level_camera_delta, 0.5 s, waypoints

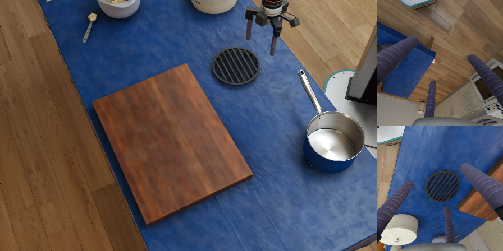R 198 1254 1045, -4 99 -14, 23 -13 -96, 109. L 772 1070 618, -1 100 -1, 94 0 -33, 116. Camera 1431, -5 87 50, 100 5 0

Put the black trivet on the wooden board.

R481554529493550500496 L499500500500500500500
